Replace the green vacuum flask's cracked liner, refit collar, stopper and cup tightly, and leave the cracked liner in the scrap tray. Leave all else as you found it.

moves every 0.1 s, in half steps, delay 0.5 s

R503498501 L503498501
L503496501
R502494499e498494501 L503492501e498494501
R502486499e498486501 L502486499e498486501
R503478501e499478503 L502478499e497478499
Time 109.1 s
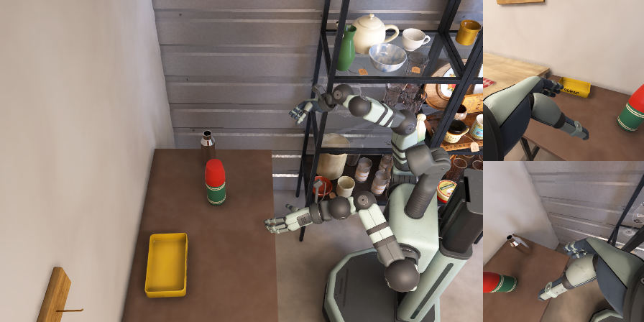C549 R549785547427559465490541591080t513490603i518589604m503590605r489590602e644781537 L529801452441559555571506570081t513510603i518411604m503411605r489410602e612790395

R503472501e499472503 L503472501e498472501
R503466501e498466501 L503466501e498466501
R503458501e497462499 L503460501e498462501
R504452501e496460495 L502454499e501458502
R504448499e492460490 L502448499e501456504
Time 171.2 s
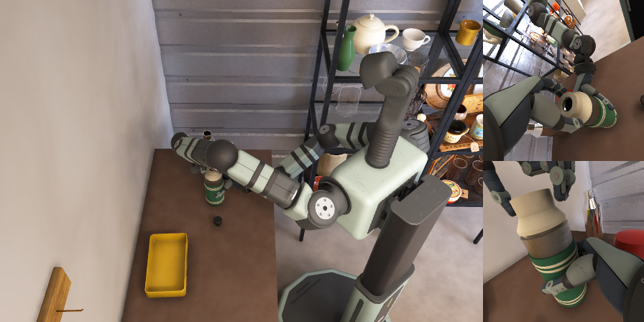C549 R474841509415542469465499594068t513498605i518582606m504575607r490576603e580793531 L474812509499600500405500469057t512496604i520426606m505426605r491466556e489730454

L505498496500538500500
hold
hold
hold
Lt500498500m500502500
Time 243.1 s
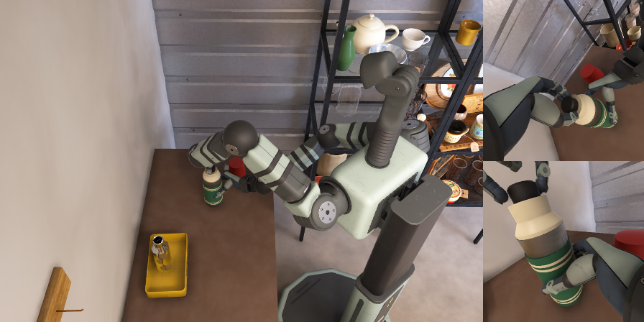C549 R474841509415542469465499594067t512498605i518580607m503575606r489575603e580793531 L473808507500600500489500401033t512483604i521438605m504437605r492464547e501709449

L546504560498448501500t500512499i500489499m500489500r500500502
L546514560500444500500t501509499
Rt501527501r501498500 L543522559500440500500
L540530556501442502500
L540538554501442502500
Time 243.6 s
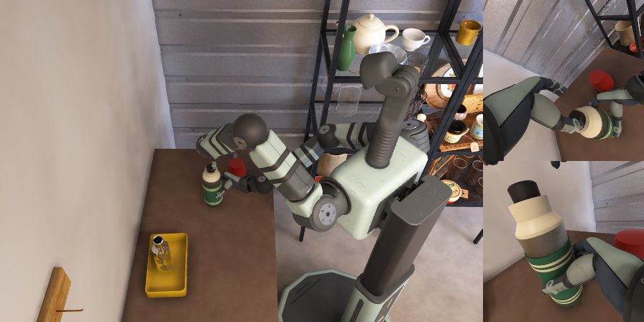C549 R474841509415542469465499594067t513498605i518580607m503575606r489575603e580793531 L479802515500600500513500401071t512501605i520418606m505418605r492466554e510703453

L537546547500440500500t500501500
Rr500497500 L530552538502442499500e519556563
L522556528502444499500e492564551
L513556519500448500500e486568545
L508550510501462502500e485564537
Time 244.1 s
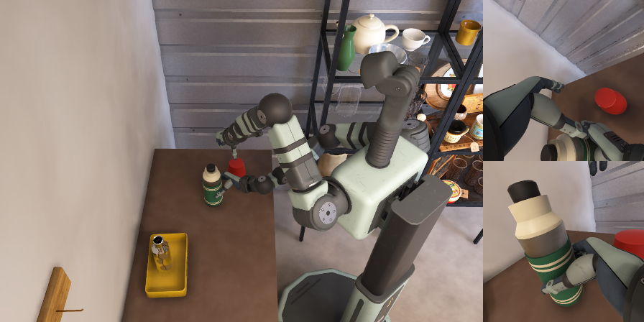C549 R474841509415542469465499594067t513498605i518580607m503575606r490575603e580793531 L490809532500600499563500422081t513510603i520411604m505410605r492466556e527706473

L506544504501476502500e490552527
L504530499500488500500e491536518
L501520497e488524508
L500510500e486518503
L500504500e487512500
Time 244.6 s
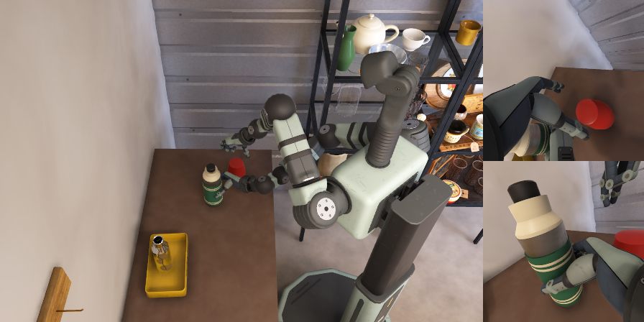C549 R474841509415542469465499594067t513498605i518580607m503575606r490575603e580793531 L495823539501600500591499458081t513511603i520411604m505410605r492466556e529719485

Le492508501
hold
hold
hold
hold
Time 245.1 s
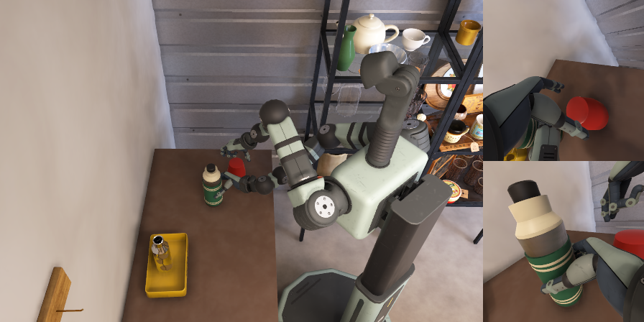C549 R474841509415542469465499594067t513498605i518580607m503575606r490575603e580793531 L495830540500600500594500465081t513511603i520411604m505410605r492466556e525728489

L501498497
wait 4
Li499500500r500501511
Rt499526501 Li498500500m499500500r498490534
Lm498500500r497465545
Lr496444534
Lr499457515
Lr501474501
Lr501490498
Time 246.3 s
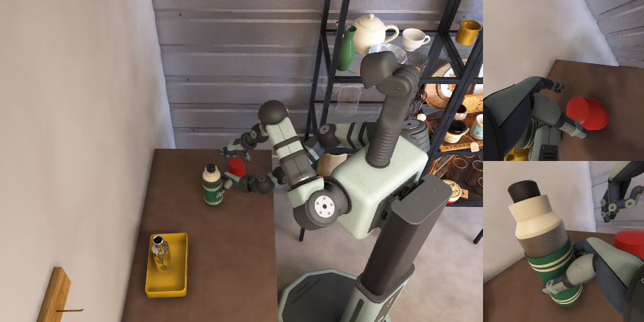C549 R474841509415542469465499594067t513498605i518580607m503575606r490575603e580793531 L495830540500600500594500465081t513511603i520411604m505410605r492467562e525728489

L499502498
L501514497
L504528499
L504540499
L502546499e487546513
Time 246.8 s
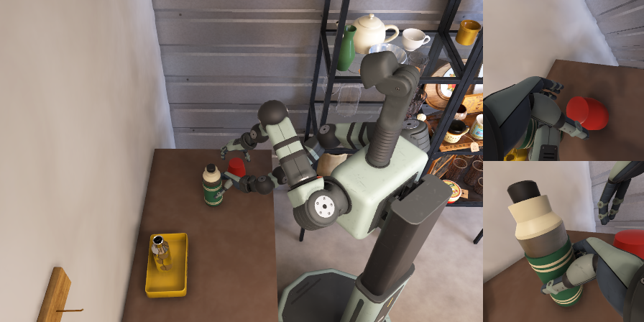C549 R474841509415542469465499594067t512498605i518580607m503575606r490575603e580793531 L495830540500600500594500465081t513511603i518411604m503410605r489416603e525728489

L501544497e480548509
L501540497e485542507
L502528499e496528506
L502516499e499518504
L502506499e499512503
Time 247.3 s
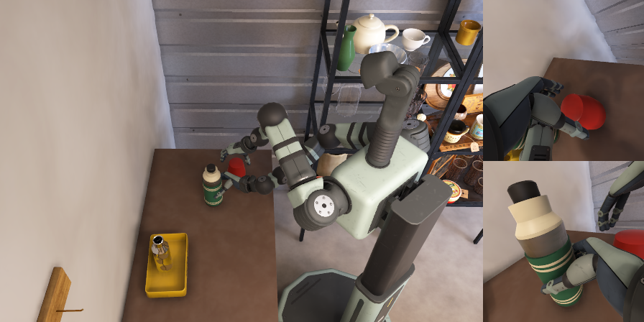C549 R474841509415542469465499594067t512498605i518580607m503575606r490575603e580793531 L495837539500600500594500465081t513511603i518411604m503410605r489410602e523735491

hold
hold
hold
Lt500497501i500503501m500504500r500504500
Lt500495501i500505501m500505500r500506500
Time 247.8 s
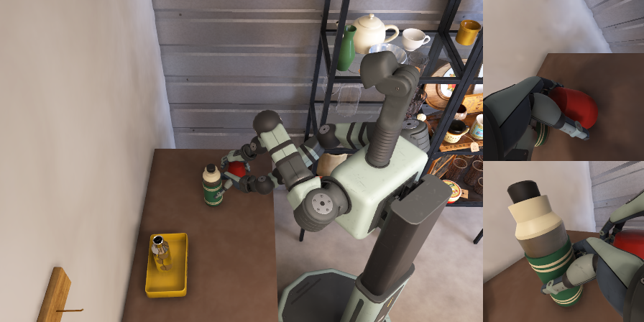C549 R474841509415542469465499594067t512498605i518580607m503575606r490575603e580793531 L495845539500600500594500465081t513511603i518411604m503410605r489410602e521741492

Lm500505500
Lt499496500i500505500m500505500r500505500
Lt499494500i500505500m500505500r500506500
Lt500494500i500505500m500505500r500506500
Lt500494500i500505500m500505500r500506500
Lt500494500i500505500m500505500r500506500
Rt501526501 Lt500494500i500505500m500505500r500506500
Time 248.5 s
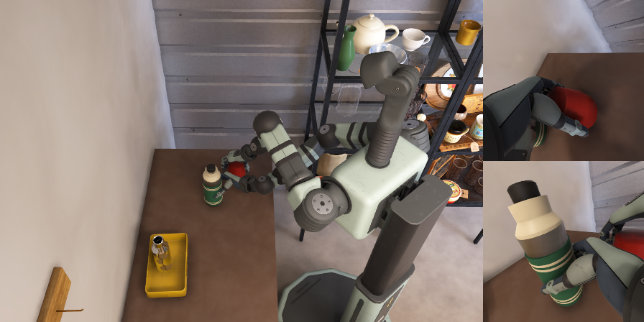C549 R474841509415542469465499594067t512498605i518580607m503575606r490575603e580793531 L495845539500600500594500465079t513506604i518416605m503415605r489415602e521741492

Li500502500m500501500
Lt500486500i499506500m500503500
Lt501477499i499511500m500505500
L501488497t501474498i499513500m500507499r500504500
L501470497t501474498i500515500m500509500
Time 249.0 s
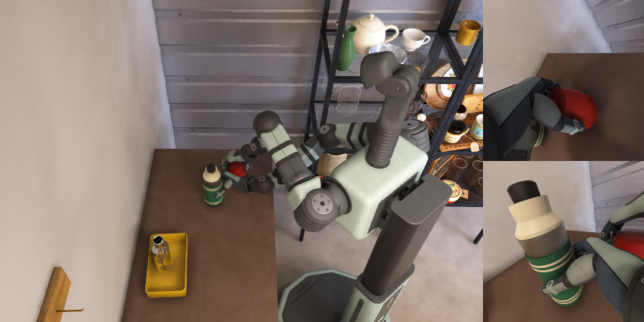C549 R474841509415542469465499594067t512498605i518580607m503575606r490575603e580793531 L495845539500600500594500465065t513499604i518423605m503422605r489425602e521741492

L501444497501496502500
L500420494500488500500
L495406491500482500500
L492400488500478500500
L489402480500474500500
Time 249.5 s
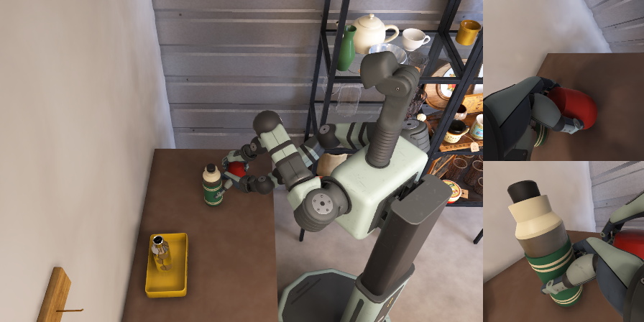C549 R474841509415542469465499594067t513498605i518580607m503575606r490575603e580793531 L495844539500600500594500465062t513497604i517423605m503422605r489427602e521739491

L483404474498474501500
L476408468498474501500
L472414461500472500500
L466422450500472500500
L459432440500474500500
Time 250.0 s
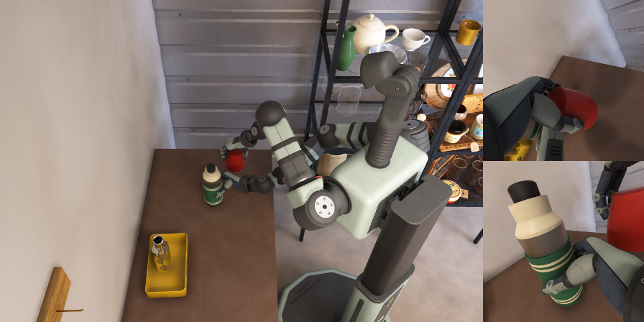C549 R474841509415542469465499594067t513498605i518580607m503575606r490575603e580793531 L494820537500600500598500479062t513498604i518424605m503423605r489428602e523722485

L450448435500474500500
L446464428498474501500
L452494434498474501500t500474497m501508499r501504500
L464528449500474500500
L476548468500478500500
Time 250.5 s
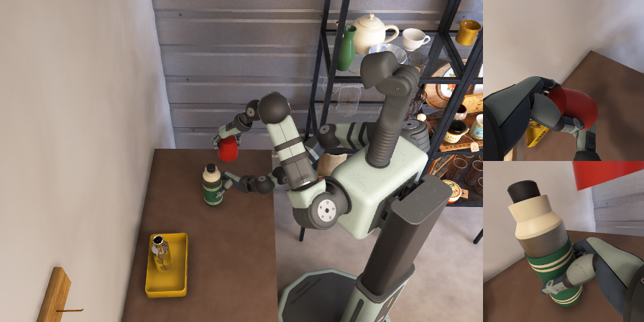C549 R474841509415542469465499594067t513498605i518580607m503575606r490575603e580793531 L487799528500600500600500503062t513498604i518424605m503423605r489428602e524711476

L491552486498486501500
L501544497501492502500
L504528501501496502500
L504516501
L504506499
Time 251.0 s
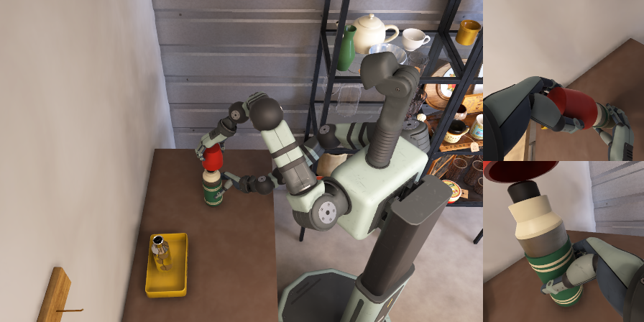C549 R474841509415542469465499594067t513498605i518580607m503575606r490575603e580793531 L473795509500600500595500530062t513497604i518424605m503423605r489428602e516709468

hold
hold
L503498501
hold
hold
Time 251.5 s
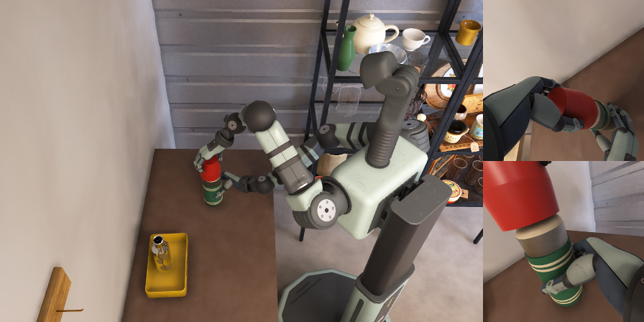C549 R474841509415542469465499594067t513498605i518580607m503575606r490575603e580793531 L472804509500600500594500535062t513497604i518424605m504423605r490428602e514713471

hold
hold
hold
L504500499
hold
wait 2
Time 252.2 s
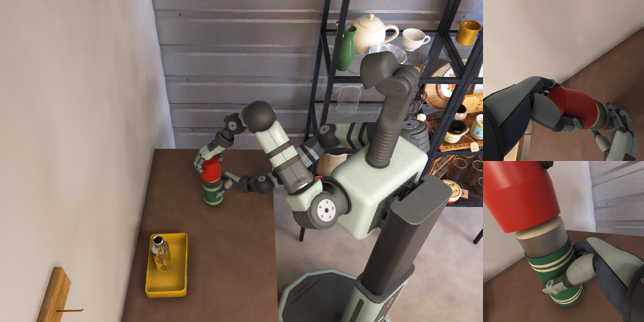C549 R474841509415542469465499594067t513498605i518580607m503575606r490575603e580793531 L472805509500600500594500535062t513497604i518424605m504423605r490428602e514713471

L504508501
L509516501500496500500
L507516502500488500500
L504514501500478500500
Rt499526501 L502512499500470500500
L504512499500466500500
L504512499500466500500
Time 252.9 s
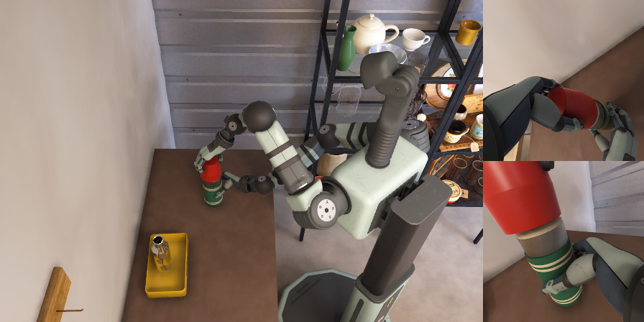C549 R474841509415542469465499594067t513498605i518580607m503575606r490575603e580793531 L473806509500600500593500536062t513497604i518424605m504423605r490428602e514714472

L504512499500468500500e512528528
L502512499500476500500e510524524
L504510499e505514513
L504504499500522500500
L506502500499556498500
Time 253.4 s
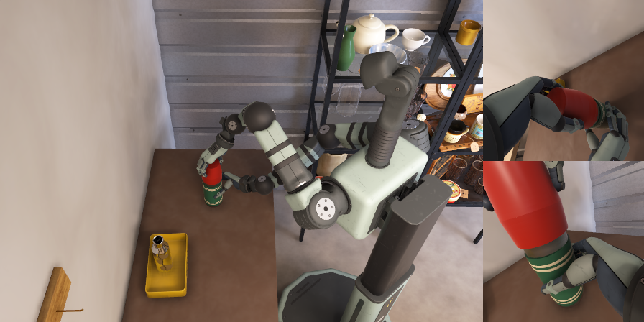C549 R474841509415542469465499594067t512498605i518580607m503575606r490575603e580793531 L473810509500600500582500558062t513497604i518424605m504423605r490428602e514721479

L506502500499586498500
L508502499500602500500
L508502499500610500500
L508502499500610500500t498474498i499515500e450470414
Rt501526501 L508500497502606499500e434486400
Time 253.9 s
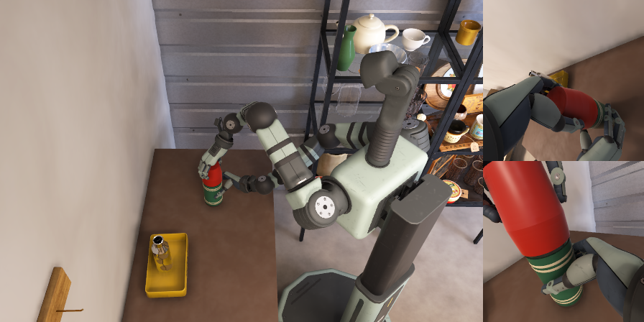C549 R474841509415542469465499594067t512498605i518580607m503575606r490575603e580793531 L473812509500600500581501559062t514497604i518424605m504422605r490427602e515720479

L507500496502602499500e437498395
L507500496500602500500e439512396
L507500496500600500500
L505500496503602501500
L504500494503606501500
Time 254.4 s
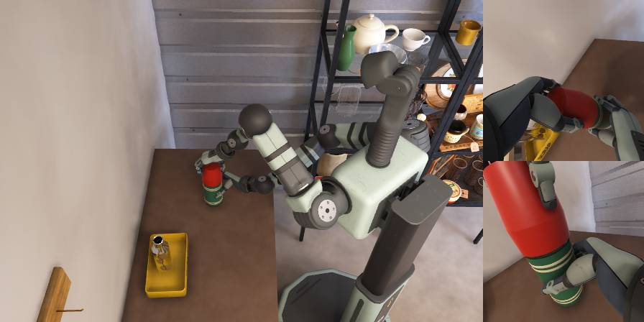C549 R474841509415542469465499594067t512498605i518580607m503575606r490575603e580793531 L474813509500600499595500468062t513497604i518424605m504422605r490427602e505710458

L502500495500610500500t501474497r501504500
L502500495500608500500
L503500497502608499500
L501500497502608499500
L501500497502608499500
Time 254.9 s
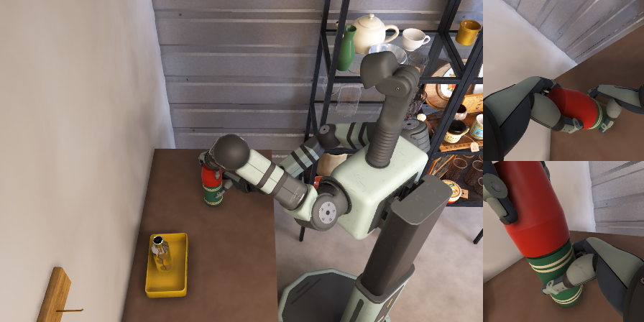C549 R474841509415542469465499594067t512498605i518580607m503575606r490575603e580793531 L474813508500600500529500404062t512497605i518424605m504422605r489427602e493715435

L501500497500608500500
Rt502526501r500497500 L501502497500608500500
L502502499500606500500t502474498r500504500
L502502499500606500500
L502502499500606500500
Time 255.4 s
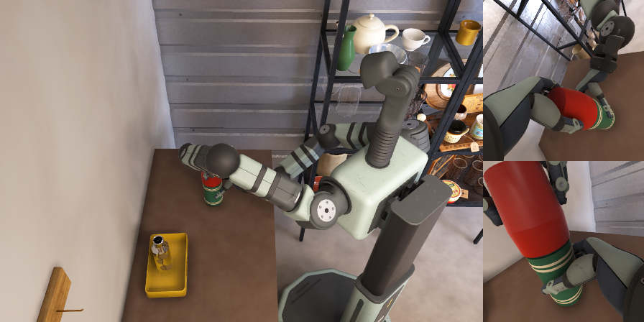C549 R474841509415542469465499594067t512498605i518580607m503575606r490575603e580793531 L474813507500600500432500427062t512497604i518424605m504422605r490427602e489725446

L502502499500608500500
L502502499500608500500e536536564
L503502501498596501500
L504502501498580501500
L504502501500554500500
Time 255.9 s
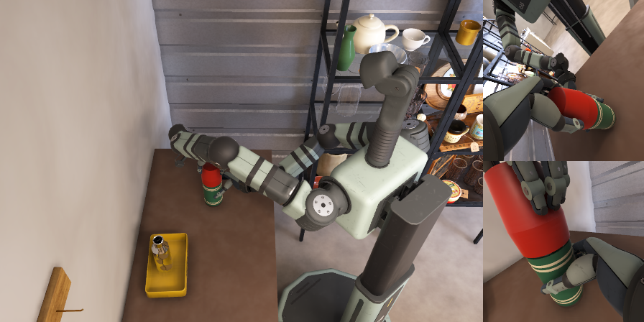C549 R474841509415542469465499594067t513498605i518580607m503575606r490575603e580793531 L473813507500600500401500510062t513497604i518424605m504423605r489427602e490737462

L506502498500522500500
L506502498500504500500
hold
L506502498t500474498i499514500
L506502498500496500500t500488500i500506500m500504500r500501500
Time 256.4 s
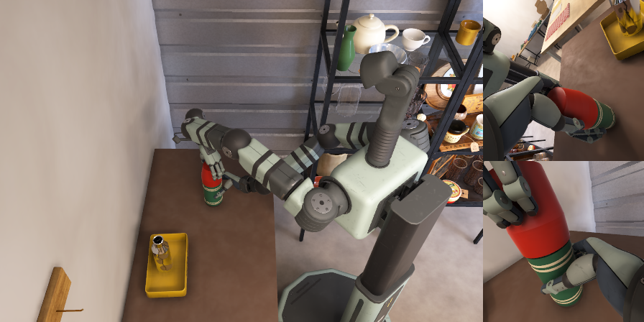C549 R474841509415542469465499594067t513498605i518580607m503575606r490575603e580793531 L472813507500600500450500586062t513498605i518424605m503423605r489428602e499744477

L506502498500494500500t500501500i500499500m500499500r500499500
L506502498500492500500
L506502498500492500500i500499500m500499500r500499500
L504502499500492500500t501500500i500499500m500499500r500499500
L504500499500492500500t500501500i500498500m500498500r500498500
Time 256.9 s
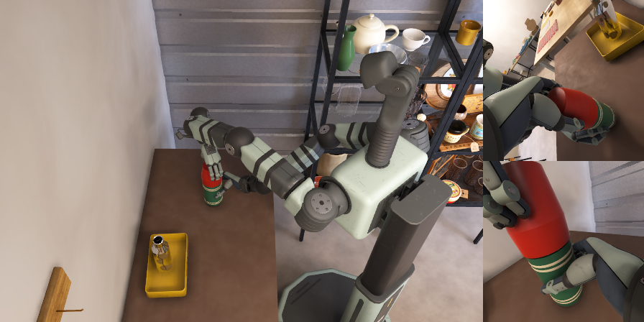C549 R474841509415542469465499594067t513498605i518580607m503575606r490575603e580793531 L472813508500600500460500591062t514498605i518424605m503423605r489428602e500744478

L504500499500492500500t500505500i500495500m500495500r500494500
L506498498500494500500t500509499i500492500m500492500r500488500
L506498498500478500500t500510499i500491499m500491500r500486500
L504498499501452502500t499506499r500489500
L503498497501426502500
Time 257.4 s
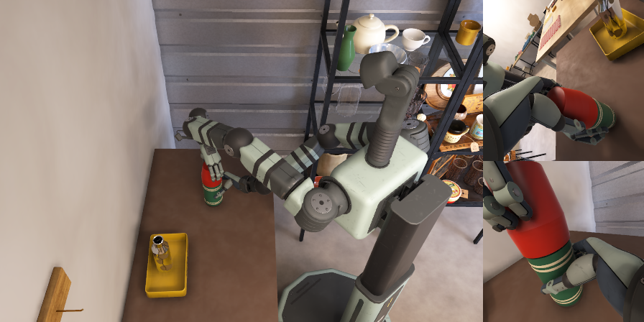C549 R474841509415542469465499594067t513498605i518580607m503575606r490575603e580793531 L472814507500600500454500589067t514501604i518422605m503421605r489426602e500745477

L504496494500406500500
L507496496500396500500
L508496497500394500500
L508496499500392500500
L506498500500394500500
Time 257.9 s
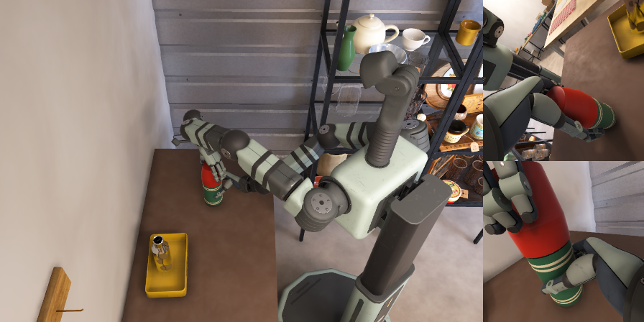C549 R474841509415542469465499594067t513498605i518580607m503575606r490575603e580793531 L472814508500600500432500573081t513511603i518412604m503411605r489410602e497744475

L506498500500394500500
L507496502502394499500
L507496502502392499500e498460425
L505498502500394500500
L506498504500394500500
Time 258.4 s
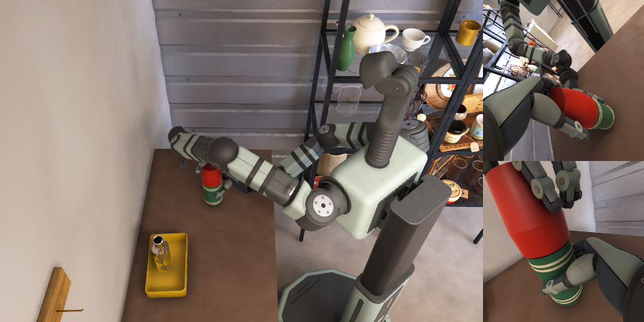C549 R474841509415542469465499594067t513498605i518580607m503575606r490575603e580793531 L473814507500600500402500481081t513511603i518411604m503411605r489409602e489734458

L504500505501392502500
L504498505501392502500
L501498504500394500500e522474526
L499498504500396500500
L499498504501400502500e532484576
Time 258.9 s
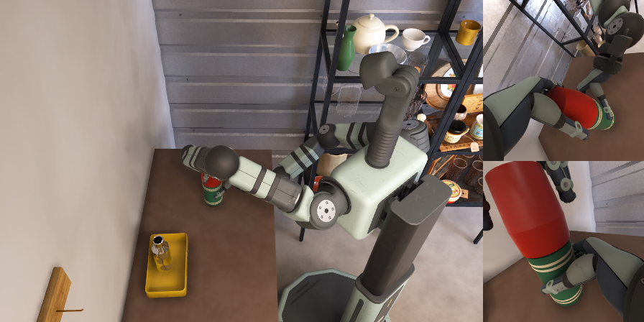C549 R474841509415542469465499594067t513498605i518580607m503575606r490575603e580793531 L474814507501600500475500403081t513511603i518411604m503411605r489409602e490719436

L502498506501402502500
L499500504500400500500
L499500503500396500500
L498500501500394500500
L498500501500396500500
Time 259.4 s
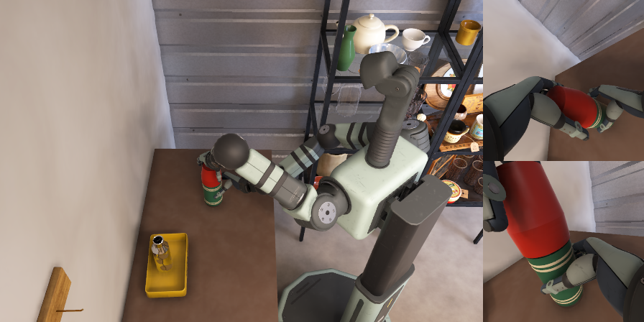C549 R474841509415542469465499594067t513498605i518580607m503575606r490575603e580793531 L474814508500600500568500427081t513511603i518411604m503411605r489410602e497712445

L500500500500412500500
L502498499500436500500
L501498497500470500500
hold
hold
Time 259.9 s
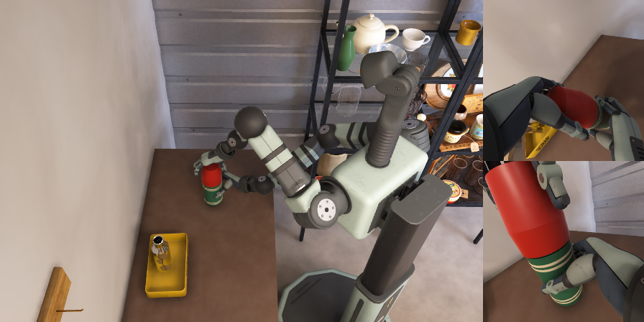C549 R474841509415542469465499594067t513498605i518580607m503575606r490575603e580793531 L473814509500600500599500515081t513511603i518411604m503411605r489410602e510716470

hold
Lt500497501i499503501m500503500r500503500
Lt500495501i499505501m500505500r500505500
Lm500505500
Lt500496501i500504500m500505500r500504500
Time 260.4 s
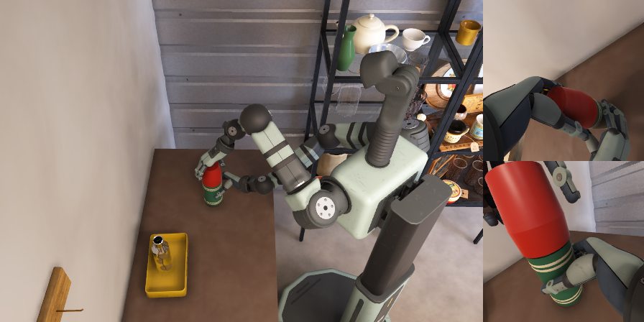C549 R474841509415542469465499594067t513498605i518580607m503575606r490575603e580793531 L473814509500600500590500543081t513511603i518411604m503411605r489410602e512720476

Lt500494500i500504500m500505500r500504500
Lt500494500i500504500m500505500r500504500
Li500504500m500505500r500504500
Lt500495500i500504500m500505500r500504500
Lt500494500i500504500m500505500r500504500
Lt500497500i501500500m500501500r500505500
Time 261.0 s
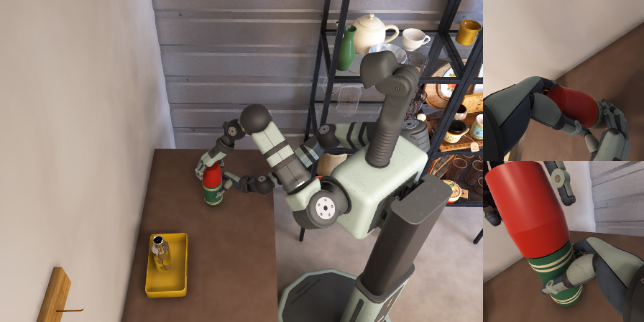C549 R474841509415542469465499594067t513498605i518580607m503575606r490575603e580793531 L473814509500600500590500543074t513505605i517418605m503418605r489416603e512720476

Lt500489501i500504501m500502500r500506500
Lt500481500i500509501m500505500
L504498501500510500500t501478500i499512501m500507500
L504500501500540500500t501479499
L504500499500572500500i500512500m500508500r500503500e478474455
L505500496500594500500t500480499i500512500
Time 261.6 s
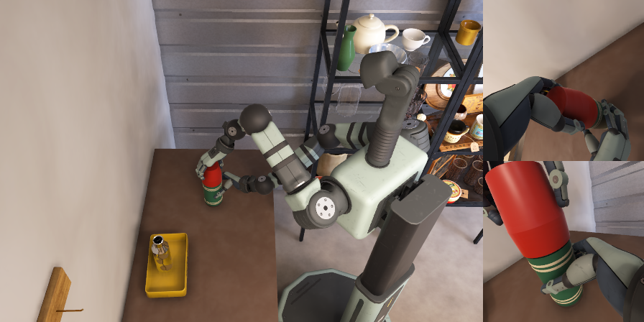C549 R474841509415542469465499594067t513498605i518580607m503575606r490575603e580793531 L473814509500600500590500543065t513499604i518422606m503422605r489424602e512720476

L505500496500602500500
Rt500526501 L506500498500602500500
L506500498501602502500
L505498496501602502500
L505498496500600500500
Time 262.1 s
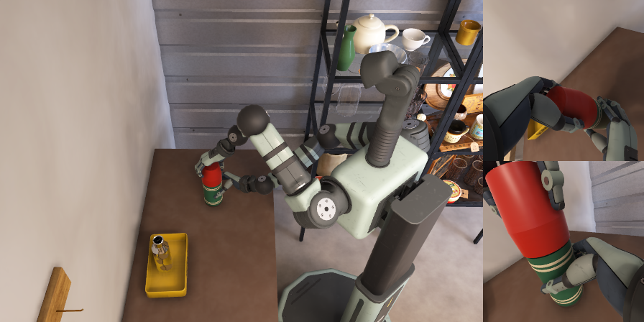C549 R474841509415542469465499594067t513498605i518580607m503575606r490575603e580793531 L473814509500600500600500495063t513497605i518423606m503422605r489427602e508714466

L503498497500602500500
L503498497500606500500
L503498497500608500500
L503498497500610500500
L501498497501610502500
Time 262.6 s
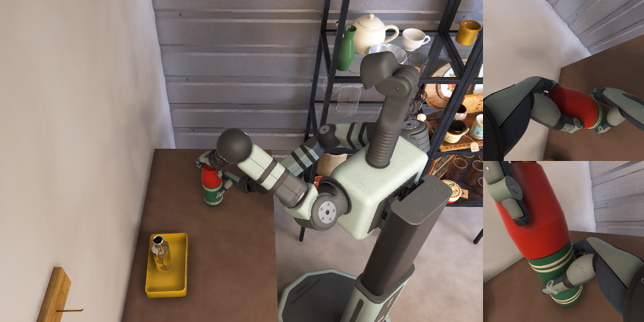C549 R474841509415542469465499594067t512498605i518580607m503575606r490575603e580793531 L474814508500600500553500415063t513497605i518423606m503422605r489427603e495713440

L501498497503608501500
L501500497500608500500
L501500497500608500500t499479498m501507499r501503500
L501500497500606500500
L499500498500606500500
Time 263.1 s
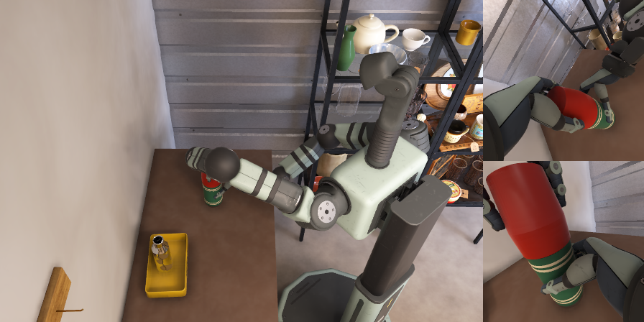C549 R474841509415542469465499594067t512498605i518580607m503575606r490575603e580793531 L474814507500600500465500406063t513497605i518423606m503422605r489427603e490720436

L499500498498606501500
L500500500498606501500
L500500500500606500500
L500500500500604500500
L502500499501592502500
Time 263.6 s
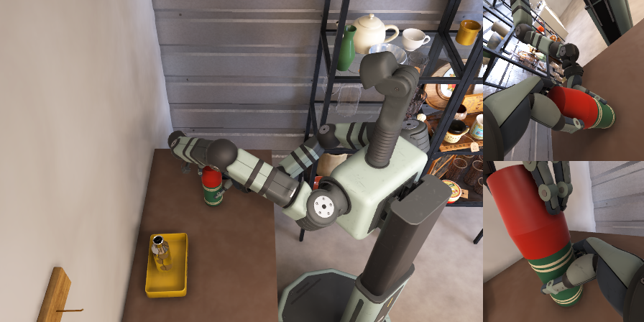C549 R474841509415542469465499594067t512498605i518580607m503575606r489575603e580793531 L473814507500600501401500483063t513497605i518423606m503422605r489427603e489732454

L503500501499576503500t497480499e532510540
L502500499498544501500
Rt500529500i500491501m500484498r500494500 Lt494479499m501507500
hold
Lt491479498r501500500
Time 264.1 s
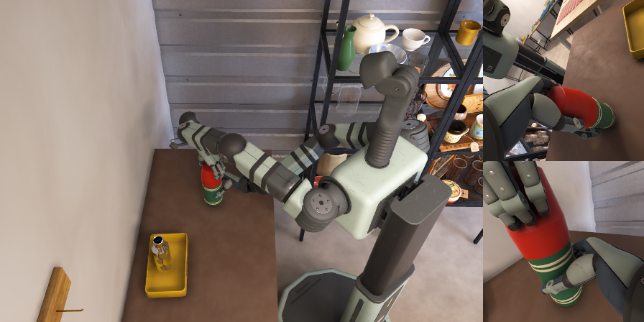C549 R474841509415542469466499594067t513498605i518580607m503575606r489575603e580793531 L472814508500600500439500579062t515497604i517422606m503422605r489427603e497746475

Rt500522501i500494501m500488499r500496500 L506500498500502500500t493484500i500509501m501505500
R501496497t500507501i500498500m500496500r500499500 L506500498500504500500t498495500i500503500m500502500r500500499
Rt500500501i500501500m500501500r500501500 L506500498500506500500t501500500i500499500m500499500r499500500
R501494497t500499500i500502500 L506500498500506500500t500501500r500499500
R501492497m500501500r500502500 L504500499500506500500i500499500m500499500
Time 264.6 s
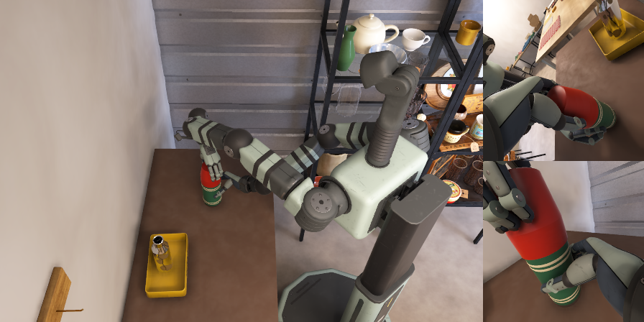C549 R474841509415542470466499594065t513499606i517578607m503575606r489573603e580793531 L472814508500600500455501589063t517498605i517423606m503423605r490428603e500746478

R501492497i500501500m500501500 L504498499500506500500t498501500i500499500m500499500r500498500
Rt501499500m500503500r500504500 L504494499501506502500t499502500i500497500m500497500r500497500
Rt501497499i501504499m500508499r500508500 L506476498501504502500t498507500i500493500m500493500r500491500
R506498500t501495499i501508498m500511499r500511499 L506458498t497510499i500491499m500491500r500486500
R518494504t500495498i501509497m500510499r500512499 L503454497500498500500t497508499m500492500r500489500
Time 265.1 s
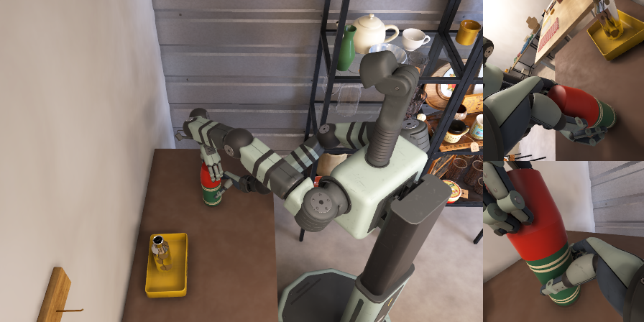C549 R474840509415542469466499594069t513496605i517579607m503576606r489574603e580793532 L472814508501600500459501591067t518500604i517421605m503421605r490427602e500746478

R534492512i500507498 L503462497500492500500t497504499r500492499
R544490517 L504470499500482500500
R550488517 L504474499500472500500i501499500
R555484519e534490543 L504476499500468500500
R560480520 L505476496500466500500r500499500
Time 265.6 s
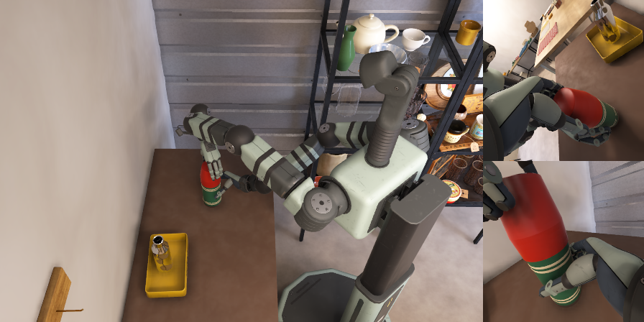C549 R475840509415542469465500594080t513492604i518585606m503587606r489586603e581792533 L472807508500600500461500592081t515509604i517411604m503412605r490414603e501741477

R564476520 L507476496500464500500
R564472520498500501500 L507474496500462500500
R557476519 L510476492500464500500
R548480516500500500500 L511478490500464500500
R533486510 L511480490500464500500
